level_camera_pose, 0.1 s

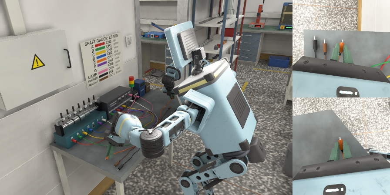R 186 783 1612, 22 87 45, 91 -1 -42, 12. L -221 790 934, -34 87 -37, -73 1 68, 12. Base. Camera 829, -1 44 90, 100 3 0
R546696653522587545591499458012 L445698484466587463427501568012 B500500500

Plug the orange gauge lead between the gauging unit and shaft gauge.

R540691654515587547596498472000 L442693487462587467435501576000
